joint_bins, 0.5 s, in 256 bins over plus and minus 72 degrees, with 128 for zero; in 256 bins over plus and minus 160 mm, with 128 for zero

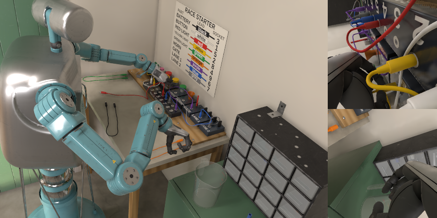R joints 50 32 -54 117 12 -103 35, 500 -200 135, 7 -42 -91, 99 16 0, 12, tips 18 28 107, 17 66 108, 6 44 75. L joints 40 52 -37 61 115 -26 -130, 638 464 67, 77 31 -55, -37 93 0, 0, tips 12 -37 105, 20 -54 108, 7 -45 63. Torso joints 316. Base. Camera 153 -1061 994, 24 78 -58, 97 -23 9

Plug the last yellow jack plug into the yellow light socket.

128 128 128 128 128 128 128 31 128 128 128 128 128 128 128 128 128 128 128 127 128 129 128 127 0 128 128 128 128 128 128 128 128 128 128 128 128 128
